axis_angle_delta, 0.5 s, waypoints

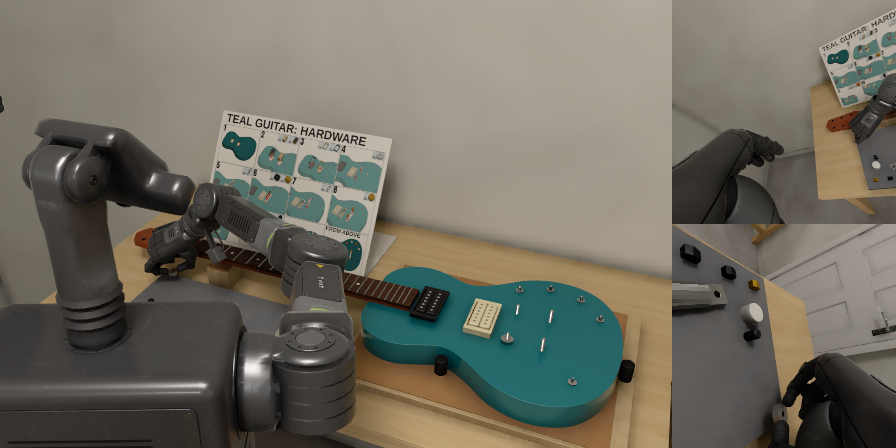R 634 101 22, 41 12 -90, -28 96 0, 7, tips 17 31 107, 18 62 108, 7 44 66, -10 42 59, -22 41 53. L 390 270 460, 1 -1 -100, -100 0 -1, 96, tips 15 12 123, 21 -106 124, 4 -106 125, -13 -107 122, -28 -104 102. Base. Camera -529 -263 817, 86 2 -51, 1 -100 -2

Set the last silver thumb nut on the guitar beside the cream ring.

right position: -1.0 -2.0 7.0; rotation: -0.02 0.02 -1.00 7.0; gripper: 0.3; thumb: 0.0 0.2 -0.1; index: 0.1 -0.4 -0.2; middle: 0.0 0.0 0.0; ring: 0.0 0.1 -0.1; little: 0.1 -0.1 0.0
left position: 0.0 0.0 0.0; rotation: 0.85 0.52 0.09 0.9
base: 0.0 0.0 0.0
